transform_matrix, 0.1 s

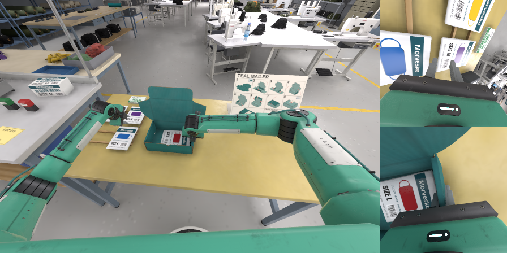R 638 -42 19, 37 -5 -93, -14 -99 0, 9. L 760 360 66, 55 -8 -83, 83 -10 55, 32. Base. Camera 135 -2 645, 69 -3 -72, -4 -100 0
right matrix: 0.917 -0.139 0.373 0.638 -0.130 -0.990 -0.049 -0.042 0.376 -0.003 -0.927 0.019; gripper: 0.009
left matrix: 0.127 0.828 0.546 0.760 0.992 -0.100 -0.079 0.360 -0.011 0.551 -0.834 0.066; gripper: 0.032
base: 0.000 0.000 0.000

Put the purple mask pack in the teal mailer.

right matrix: 0.913 -0.139 0.383 0.639 -0.130 -0.990 -0.050 -0.043 0.386 -0.004 -0.922 0.017; gripper: 0.007
left matrix: 0.119 0.839 0.531 0.773 0.993 -0.095 -0.074 0.355 -0.012 0.536 -0.844 0.036
base: 0.000 0.000 -0.001
